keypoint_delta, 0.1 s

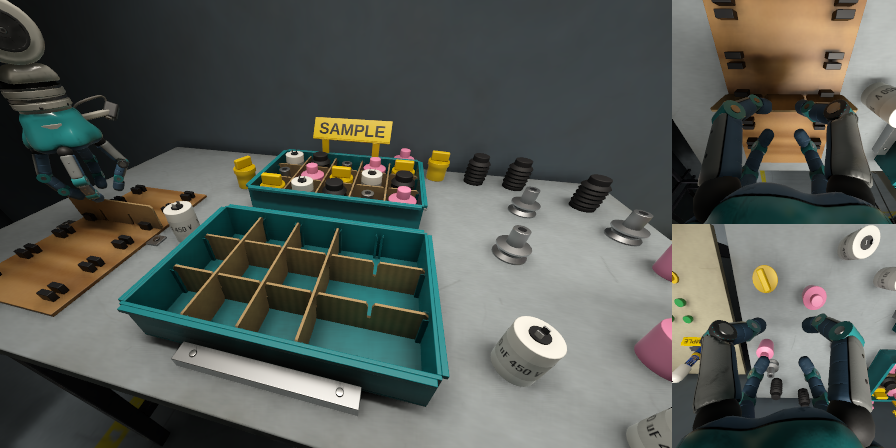R 425 87 127, 0 100 -1, -55 0 84, 56, tips 0 -34 123, 34 0 123, 0 35 123, -34 0 124. L -408 205 375, 0 100 0, 85 0 53, 38, tips 0 25 123, 26 0 123, 0 -26 123, -26 0 123. Base. Head 14 37. Camera 284, 0 60 80, 100 0 0

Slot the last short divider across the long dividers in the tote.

R500500500502500495497500503t500500500i500500501m500500500r500500500 L501518499494500497507500505t500496500i497500500m500503500r503500500 B500500500
